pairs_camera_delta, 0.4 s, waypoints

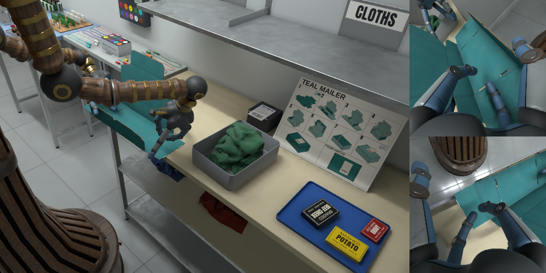R -158 -6 1289, -45 56 69, 33 -62 71, 195, tips 0 -132 168, 14 0 179, 0 140 161, -15 0 179. L -412 -155 1498, 62 77 -13, -67 43 -61, 177, tips 0 108 180, 15 0 179, -1 -88 179, -44 0 179. Base. Camera 1733, 4 -79 -61

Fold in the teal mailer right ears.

R: position x=-31 y=-9 z=+34 rotation rx=+5.2 ry=+7.4 rz=+13.9 thumb thumb_x=+0 thumb_y=+1 thumb_z=+0 index index_x=+0 index_y=+0 index_z=+0 middle middle_x=-1 middle_y=+0 middle_z=+0 ring ring_x=+0 ring_y=+0 ring_z=+0 | L: position x=-1 y=+3 z=+2 rotation rx=-0.5 ry=+0.5 rz=-0.3 grip=-14 thumb thumb_x=+0 thumb_y=-1 thumb_z=+0 index index_x=+0 index_y=+0 index_z=-1 middle middle_x=+2 middle_y=+8 middle_z=+1 ring ring_x=-16 ring_y=-3 ring_z=+2 | base forward=+0 left=+0 turn_left=+0.0
